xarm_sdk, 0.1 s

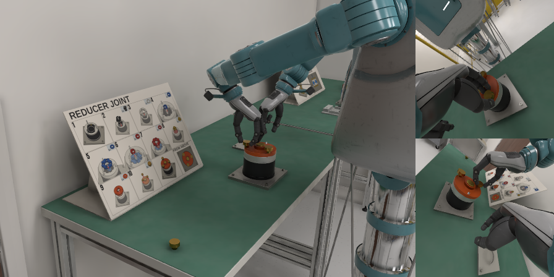R 491 -80 104, 0 0 -100, 26 97 0, 10, tips 16 29 124, 15 65 126, 7 43 74. L 440 94 121, 0 0 -100, 92 38 0, 23, tips 14 -27 124, 24 -65 125, 6 -65 125. Base. Camera -364 1022 589, 68 -64 -36, -68 -73 3
right.set_servo_cartesian([490.7, -80.1, 104.1, 180.0, -0.1, 165.2])
right.set_gripper_position(92)
right.move_thumb(15.5, 28.6, 124.2)
right.move_index(15.4, 64.7, 125.6)
right.move_middle(6.6, 43.3, 74.3)
left.set_servo_cartesian([440.0, 93.5, 121.3, 179.8, -0.1, 112.6])
left.set_gripper_position(202)
left.move_thumb(14.2, -27.2, 124.3)
left.move_index(23.8, -64.7, 124.5)
left.move_middle(6.3, -65.4, 124.9)
base.move(0.0, 0.0, 0.0)

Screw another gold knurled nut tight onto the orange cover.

right.set_servo_cartesian([490.6, -80.2, 104.2, 180.0, -0.1, 165.2])
right.set_gripper_position(94)
right.move_thumb(15.6, 28.0, 124.2)
right.move_index(15.3, 65.4, 124.7)
right.move_middle(6.6, 43.4, 74.5)
left.set_servo_cartesian([440.2, 93.7, 121.4, 179.8, -0.1, 118.6])
left.set_gripper_position(204)
left.move_thumb(14.3, -27.1, 124.3)
left.move_index(23.8, -63.6, 124.5)
left.move_middle(6.3, -65.6, 124.9)
